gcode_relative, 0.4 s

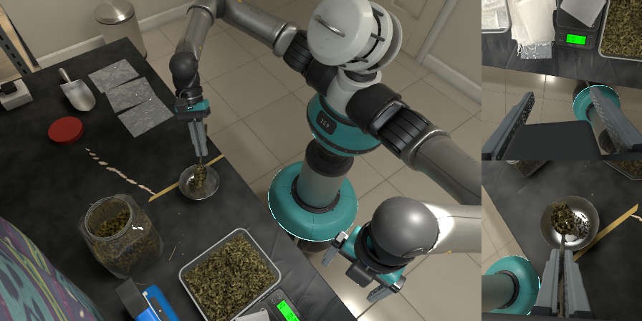R 395 -141 83, 19 52 -83, 74 -64 -23, 6. L 364 333 226, 0 0 -100, 25 -97 0, 80. Camera 606 348 822, -32 -45 -83, -82 57 0

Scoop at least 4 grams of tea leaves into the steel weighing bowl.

T1 G91 G1 X1.3 Y5.7 Z6.1 A1.3 B31.3 C-7.9 S0.2
